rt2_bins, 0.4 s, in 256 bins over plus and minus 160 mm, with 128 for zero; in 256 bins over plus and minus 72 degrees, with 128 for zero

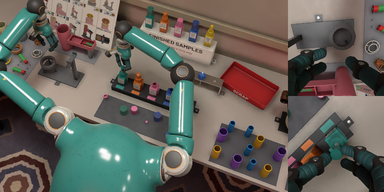R 498 131 144, 0 2 -100, 66 75 2, 12, tips 0 -15 145, 12 15 146, -12 14 146. L 456 482 183, 0 0 -100, 17 99 0, 28, tips 0 23 146, 12 -22 147, -12 -22 146. Base. Camera -477 -301 1520, 52 18 -84, 35 -94 2

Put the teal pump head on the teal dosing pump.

0 128 129 124 129 128 128 237 128 128 128 128 128 128 128 128 128 128 128 128 128 128 128 198 128 128 128 128 128 128 128 128 128 128 128 128
